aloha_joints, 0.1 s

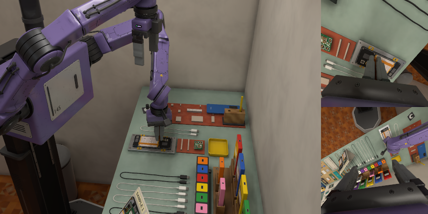R joints 143 -2 76 59 93 134 -168, 420 60 493, 0 0 -100, 0 100 0, 94. L joints 117 45 47 122 -65 -71 -150, 411 176 76, 0 0 -100, -85 -53 0, 7. Torso joints 749. Base. Camera 837 -819 955, -32 76 -56, 92 39 0
[2.044, 0.786, 0.812, 2.127, -1.142, -1.245, -2.618, 0.08, 2.489, -0.032, 1.324, 1.022, 1.631, 2.332, -2.938, 1.00, 0.749, 0.000, 0.000, 0.000]

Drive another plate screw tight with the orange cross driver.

[2.106, 0.745, 0.745, 2.127, -1.116, -1.182, -2.048, 0.00, 2.490, -0.033, 1.323, 1.019, 1.630, 2.334, -2.941, 1.00, 0.749, 0.000, 0.000, 0.000]
